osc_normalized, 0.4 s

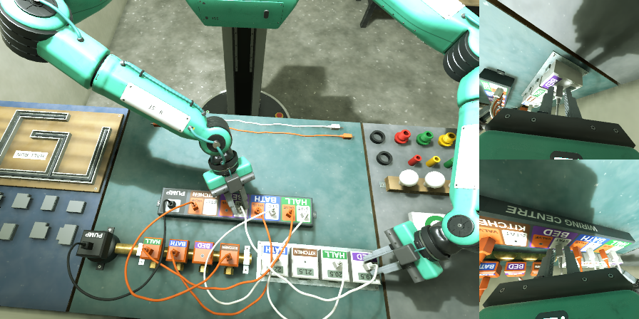R 655 32 58, 51 29 -81, -49 87 0, 22. L 774 352 64, 24 -54 -80, 91 41 0, 22. Base. Camera 858 50 747, -44 -3 -90, -7 100 0

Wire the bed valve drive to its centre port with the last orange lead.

[-0.075, -0.045, 0.124, 0.009, -0.010, 0.000, 0.60, -0.043, 0.087, 0.141, 0.000, 0.000, 0.000, 0.60, 0.000, 0.000, 0.000]
